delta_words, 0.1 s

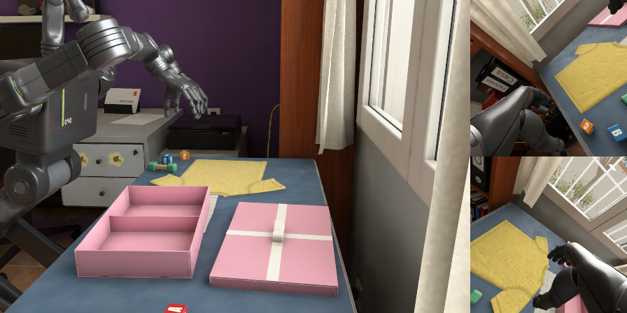R -164 232 1294, 0 100 0, 99 0 -17, 82, tips 15 -2 124, 21 95 126, 4 96 125, -12 96 122, -28 97 106. L -175 270 1587, 0 100 0, -98 0 22, 82, tips 15 2 124, 21 -95 126, 4 -95 125, -12 -96 122, -28 -97 106. Base. Camera 469, 0 28 96, 100 1 0

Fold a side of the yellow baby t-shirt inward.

R left 15 down 20 away 3 ccw 3 close 21t500512500i500489500m500488500r500488500l501495503 L right 6 down 14 near 13 cw 1 close 21t500488500i500511500m500512500r500512500l501505503
